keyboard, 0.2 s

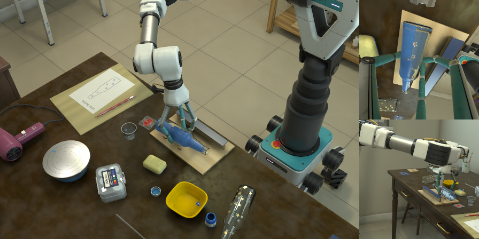R -14 1053 893, 14 98 -14, 84 -5 54, 40, tips 0 -52 199, 16 8 197, 6 7 198. Camera 1087, -2 74 67, 100 3 0

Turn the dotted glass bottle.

> f1 s1 i1 e1 j1 x15
